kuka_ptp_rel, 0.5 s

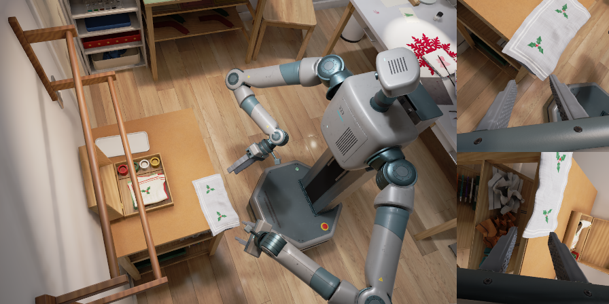R joints 51 35 -99 139 -5 -98 2, 491 -97 61, 76 11 -64, 64 8 77, 55. L joints 77 55 -96 114 -95 50 16, 561 182 95, 13 -47 -87, -67 -69 27, 58. Torso joints 708. Base. Camera 895 436 1448, -26 -40 -88, -93 33 13

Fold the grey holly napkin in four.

R: PTP_REL {A1 -2.66, A2 0.37, A3 -3.73, A4 -1.35, A5 -10.67, A6 1.52, A7 0.68}
R: GRIP(67.1)
L: PTP_REL {A1 -8.35, A2 -0.41, A3 5.62, A4 -13.01, A5 23.92, A6 -1.66, A7 -15.26}
L: GRIP(67.2)
